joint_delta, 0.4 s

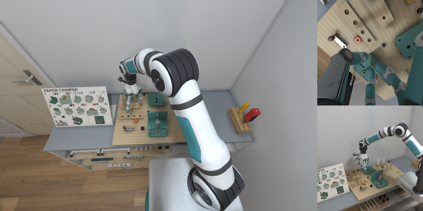R joints -31 40 86 0 55 122, 579 313 225, -1 -1 -100, -2 -100 1, 22, tips 0 -19 146, 113 -36 129, 11 15 146, -11 16 147, -112 -36 129. Torso joints 768. Base. Camera 16 185 905, 59 -3 -81, -5 -100 0

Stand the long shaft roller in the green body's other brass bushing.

R474651231501612451501i500500500m501500501r499499500l500500500 B500500500
